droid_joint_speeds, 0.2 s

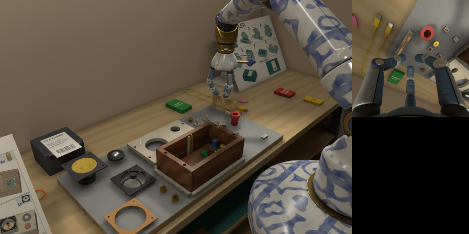R joints 20 53 -11 67 9 60 -127, 587 -266 125, -1 -2 -100, -10 99 -2, 24, tips 0 -20 147, 17 10 147, -17 10 146. Torso joints 593. Base. Camera -30 545 584, 64 -60 -49, -68 -73 0

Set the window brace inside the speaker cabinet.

[0.19, 0.45, -0.01, -0.78, 0.12, 0.41, 0.26, 0.83, 0.000, 0.000, 0.000, 0.000, 0.000, 0.000, 0.000, 0.000, 0.000, 0.000, 0.000, 0.000, 0.00]
